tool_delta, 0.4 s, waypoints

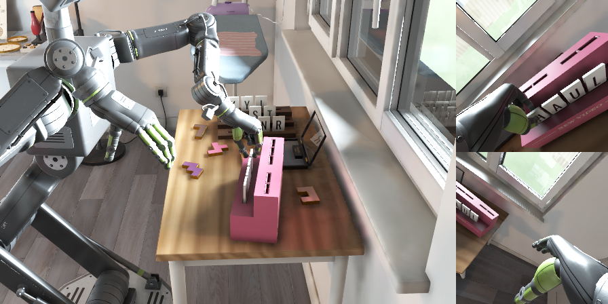R -177 447 807, 0 100 0, 100 0 -10, 96, tips 15 -12 123, 21 106 124, 4 106 125, -13 107 122, -28 104 102. L 50 680 1234, 10 99 -1, -99 10 14, 1, tips 15 -36 125, 16 -60 125, 7 -44 71, -10 -41 63, -21 -39 57. Base. Camera 812, -1 48 88, 100 2 0

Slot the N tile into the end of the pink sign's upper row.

R500500500500500500500 L500498480500500500509t500507500i499496500m500500503r500500503l500500502 B500500500
